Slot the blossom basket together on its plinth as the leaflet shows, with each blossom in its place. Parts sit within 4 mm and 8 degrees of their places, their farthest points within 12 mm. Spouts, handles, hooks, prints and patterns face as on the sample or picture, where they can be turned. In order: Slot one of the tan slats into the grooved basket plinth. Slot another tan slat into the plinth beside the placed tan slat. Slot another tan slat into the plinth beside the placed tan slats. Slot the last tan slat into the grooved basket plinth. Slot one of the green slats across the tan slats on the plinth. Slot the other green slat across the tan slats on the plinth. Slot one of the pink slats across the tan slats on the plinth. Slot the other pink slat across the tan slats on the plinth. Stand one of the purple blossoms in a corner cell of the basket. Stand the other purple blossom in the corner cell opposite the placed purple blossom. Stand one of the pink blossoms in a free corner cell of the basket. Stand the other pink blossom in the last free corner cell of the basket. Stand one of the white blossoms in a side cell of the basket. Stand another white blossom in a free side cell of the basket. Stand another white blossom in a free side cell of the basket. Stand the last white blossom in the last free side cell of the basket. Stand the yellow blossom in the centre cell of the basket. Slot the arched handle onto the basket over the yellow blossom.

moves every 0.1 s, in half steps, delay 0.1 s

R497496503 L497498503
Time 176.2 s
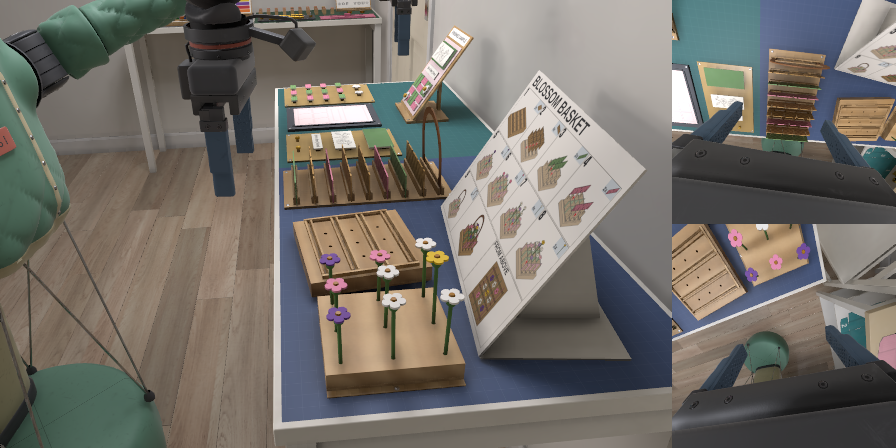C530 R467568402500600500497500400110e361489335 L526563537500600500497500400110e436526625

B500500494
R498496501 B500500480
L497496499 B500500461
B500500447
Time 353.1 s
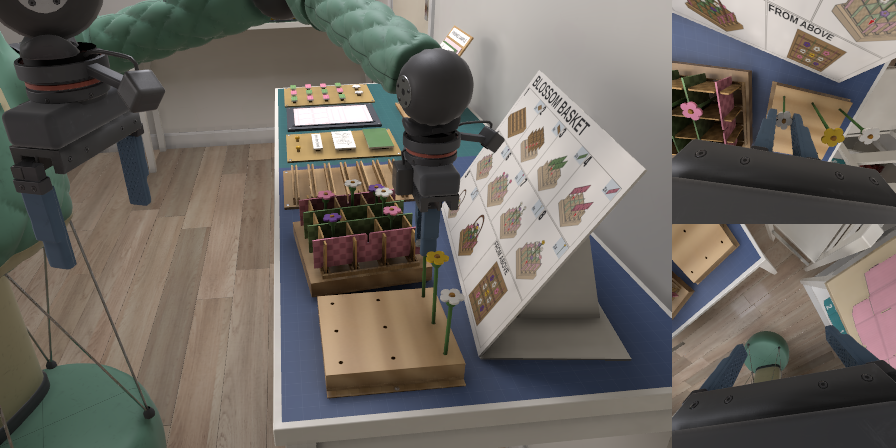C530 R441568369500600500475500403110e323490328 L524604418500600500510500401021e468531531

L497470503e498498484
L498456501e495492481
L496448501e493490483
L492432507e492486490
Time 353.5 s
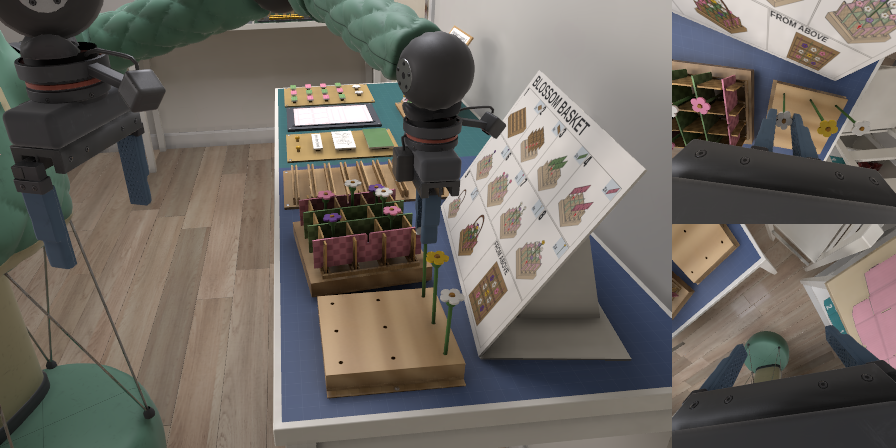C530 R441568369500600500475500403110e323489328 L524598418500600500510500401021e467528531

L486416518e490472502
L470410533500498500500e487462522
L451418551500496500500e489458547
L436442568500494500500e489464571
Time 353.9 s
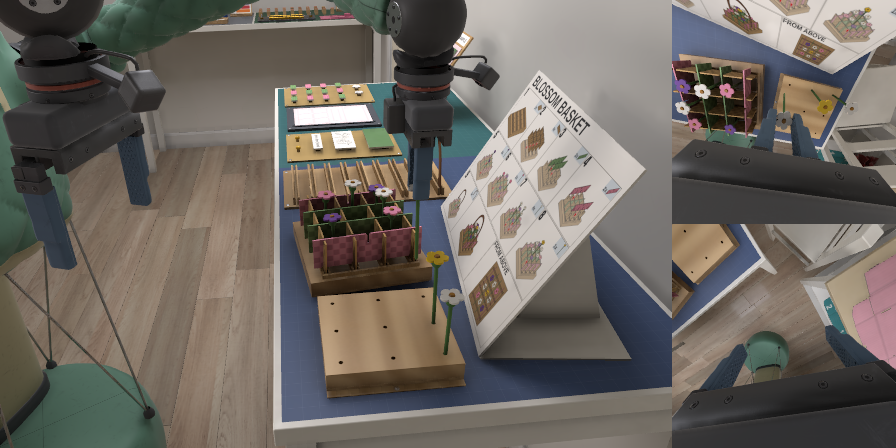C530 R441568369500600500475500403110e323489328 L520583422500600500511500401021e465520535

L428464578500492500500e491470581
L425480581500492500500e491478585
L425484581501492502500e487480582
L423490582501494502500e485484583
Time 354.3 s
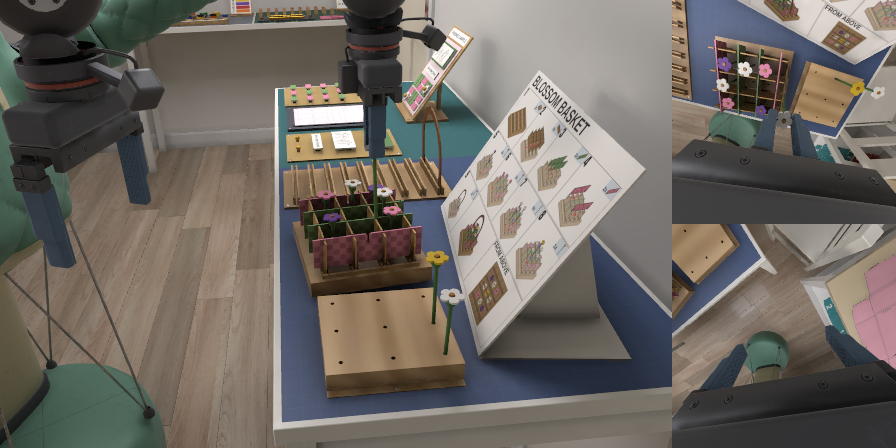C530 R441568369500600500475500403110e323489328 L506576437501600500516500401021e462511554

L424500579501494502500e486490579
L436522566500494500500e493504563
L454546548e503518540
L474562527501498502500e513528516
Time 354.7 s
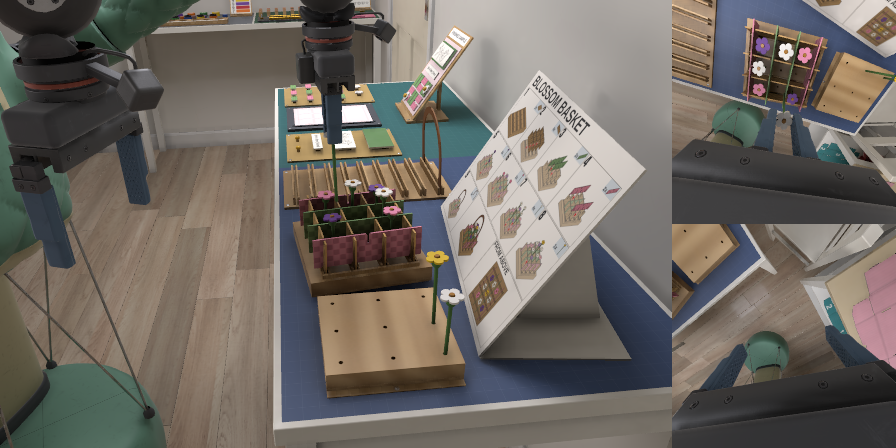C530 R441568369500600500475500403110e323490328 L492578451501600500520500402021e458507571

L490562513e518532497
L498548505e516528492
L499526503
hold
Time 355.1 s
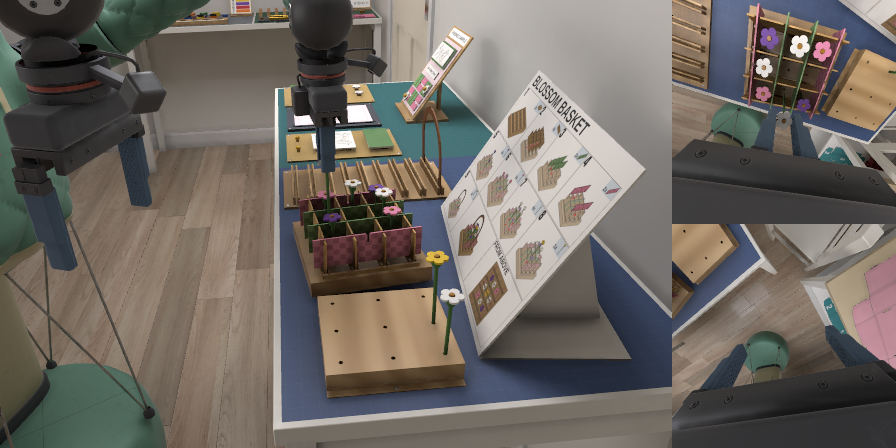C530 R441568369500600500475500403110e323490328 L491590454500600500521500402021e459511575

L497500503
hold
hold
hold
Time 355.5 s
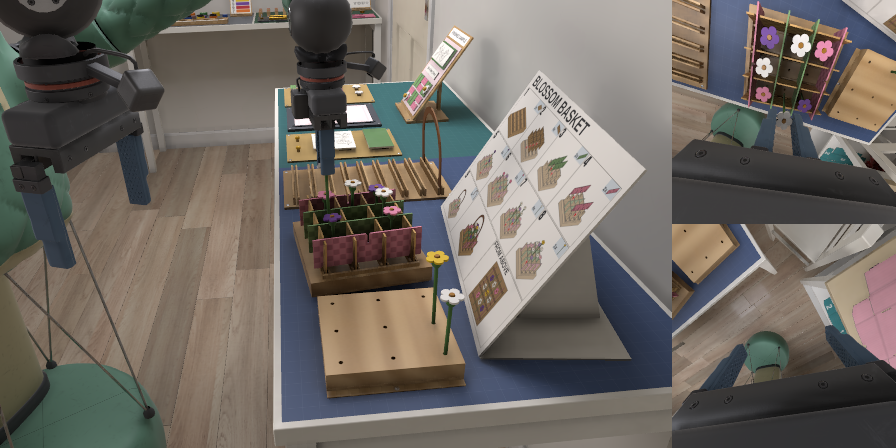C530 R441568369500600500475500403110e323490328 L490590454500600500521500402021e460512575

hold
hold
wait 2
L499508503
L498520501
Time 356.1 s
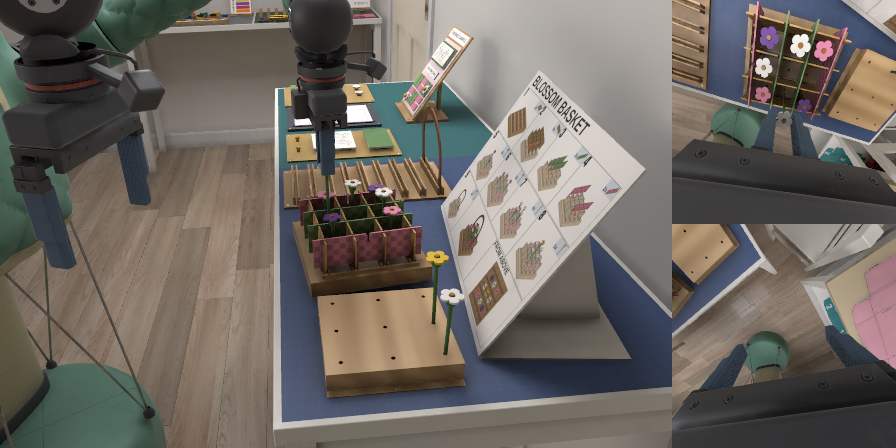C530 R441568369500600500475500403110e323490328 L490590454500600500520500402021e460512575

L498530501500498500500
L501532502
L499528503
L497522503e509514490
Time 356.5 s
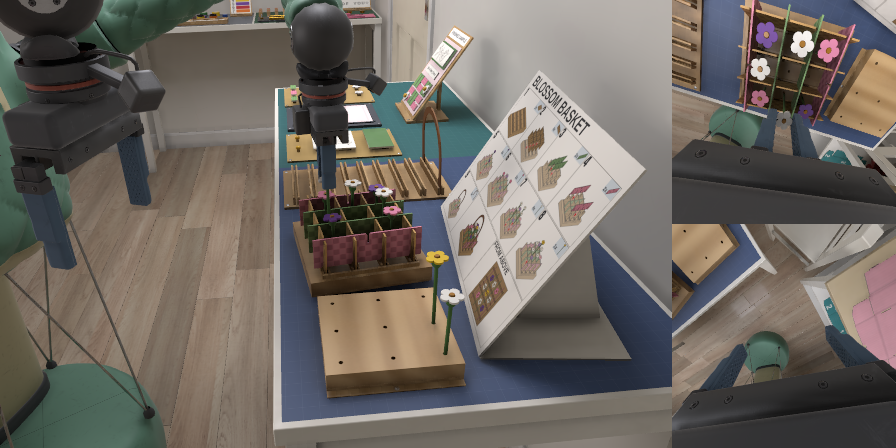C530 R441568369500600500475500403110e323490328 L491597453500600500521500402021e461514574

L497520503e508512488
L499520503
L498520501
L499518503
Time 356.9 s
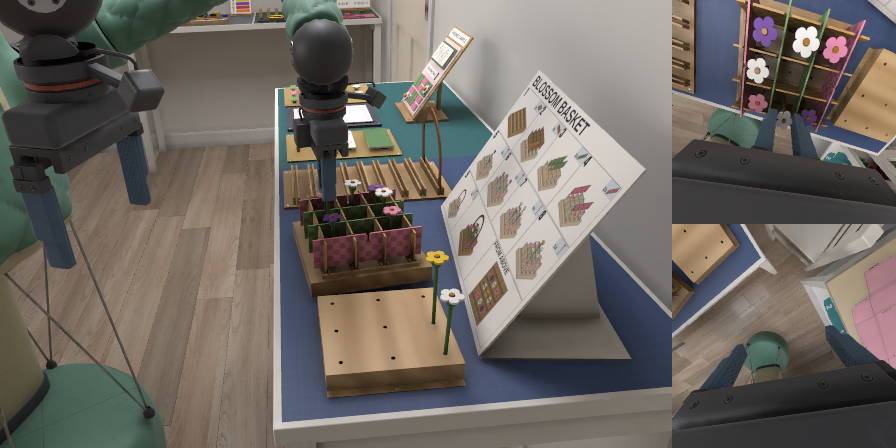C530 R441568369500600500475500403110e323490328 L490602453500600500521500402021e462516573

L499510503
hold
hold
hold
L499496503500500500515
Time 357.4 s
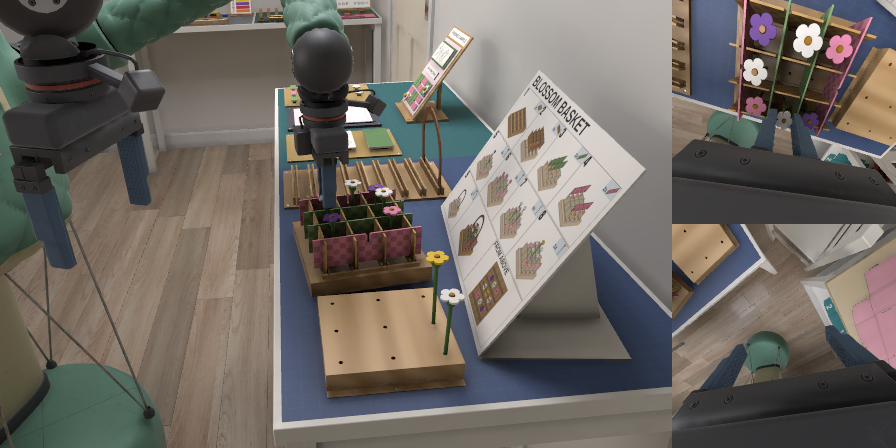C530 R441568369500600500475500403110e323490328 L490604453500600500521500402021e463517573

hold
hold
hold
L498488501
